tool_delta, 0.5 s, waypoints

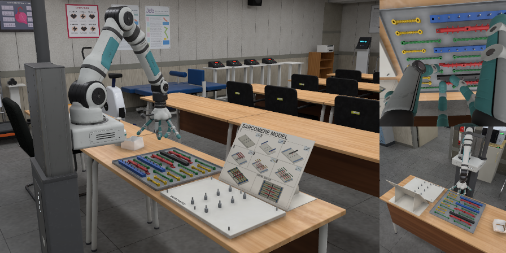R -150 500 1817, 0 100 -1, 36 0 93, 31, tips 0 -23 147, 113 -37 129, 14 19 147, -14 19 147, -113 -37 129. Base. Camera 1404, 0 24 97, 100 1 0

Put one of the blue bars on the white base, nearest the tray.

R588539621500500565500t500500500i499501500m500500500r500500500l501501500 B500500500
